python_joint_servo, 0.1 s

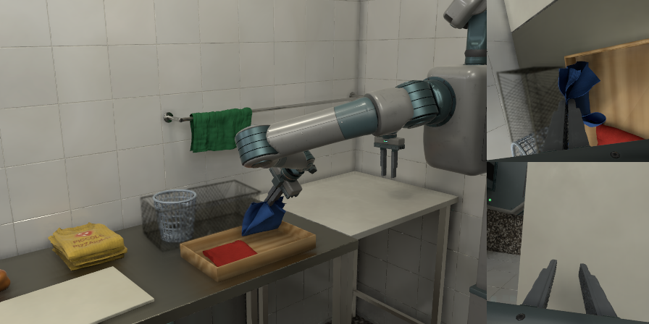R joints 82 47 -101 90 86 -75 -50, 633 -329 142, -3 -1 -100, 100 7 -3, 40. L joints 64 65 -94 126 21 -65 -6, 595 347 155, 66 4 -75, -75 -5 -66, 3. Torso joints 933. Base. Camera -764 1295 710, 83 -51 -24, -53 -85 -2
right.servo_j([1.438, 0.814, -1.758, 1.565, 1.493, -1.314, -0.870])
right.gripper.move(0.040)
left.servo_j([1.115, 1.137, -1.642, 2.204, 0.360, -1.127, -0.097])
left.gripper.move(0.003)
torso.move(0.933)
base.move(0.000, 0.000, 0.000)

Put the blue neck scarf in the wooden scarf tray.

left.servo_j([1.078, 1.121, -1.648, 2.173, 0.318, -1.104, -0.078])
left.gripper.move(0.000)
